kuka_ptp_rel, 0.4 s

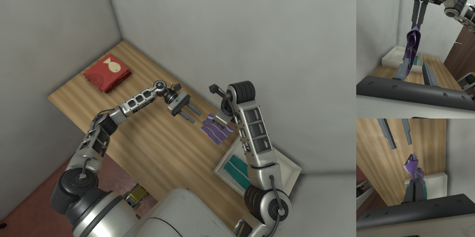R joints 99 -5 -82 49 -90 105 -36, 518 27 1070, -1 -8 -100, 100 0 -1, 3. L joints 39 37 -33 74 -47 75 -84, 499 123 994, 0 -100 -5, -100 0 0, 37. Torso joints 418. Base. Camera 224 61 1653, 31 16 -94, 63 -77 8

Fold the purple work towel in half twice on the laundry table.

R: PTP_REL {A1 -0.10, A2 0.35, A3 0.18, A4 0.74, A5 0.04, A6 -0.38, A7 0.46}
R: GRIP(4.1)
L: PTP_REL {A1 0.34, A2 -0.27, A3 0.22, A4 1.12, A5 0.29, A6 -0.85, A7 1.12}
